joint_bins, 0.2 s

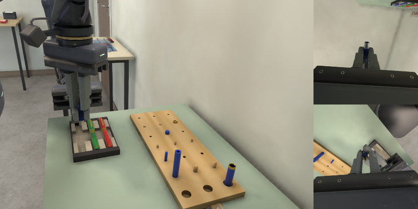R joints -22 20 -18 121 -20 44 151, 370 -195 161, -1 0 -100, -76 65 1, 15. L joints -34 75 -16 106 118 84 -173, 370 -197 136, -1 -100 0, 100 -1 0, 10. Torso joints 543. Base. Camera 347 -657 374, 35 83 -43, 93 -36 6

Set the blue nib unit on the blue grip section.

140 127 141 129 121 127 70 34 128 128 128 128 128 128 128 0 128 128 128 128
